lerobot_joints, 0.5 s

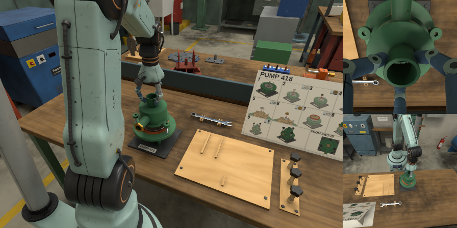R joints -15 3 113 -1 57 -46, 372 103 212, -3 1 -100, 49 87 0, 40, tips 0 -26 145, 26 15 146, -24 14 146. Torso joints 273. Base. Camera -199 -261 653, 71 35 -61, 43 -90 -2
{"j1.pos": -14.8, "j2.pos": 3.4, "j3.pos": 112.9, "j4.pos": -1.0, "j5.pos": 57.3, "j6.pos": -45.7, "grip.pos": 28, "thumb_x.pos": 0.0, "thumb_y.pos": -26.4, "thumb_z.pos": 145.5, "index_x.pos": 26.2, "index_y.pos": 15.1, "index_z.pos": 146.4, "middle_x.pos": -24.1, "middle_y.pos": 14.3, "middle_z.pos": 145.5, "t1.pos": 272.8, "forward.pos": 0.0, "left.pos": 0.0, "turn_left.pos": 0.0}

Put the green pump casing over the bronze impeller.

{"j1.pos": -14.7, "j2.pos": 4.2, "j3.pos": 113.9, "j4.pos": -0.9, "j5.pos": 55.7, "j6.pos": -45.8, "grip.pos": 18, "thumb_x.pos": 1.0, "thumb_y.pos": 2.7, "thumb_z.pos": 130.4, "index_x.pos": -15.8, "index_y.pos": -8.1, "index_z.pos": 116.4, "middle_x.pos": 14.8, "middle_y.pos": -4.5, "middle_z.pos": 118.5, "t1.pos": 272.9, "forward.pos": 0.0, "left.pos": 0.0, "turn_left.pos": 0.0}
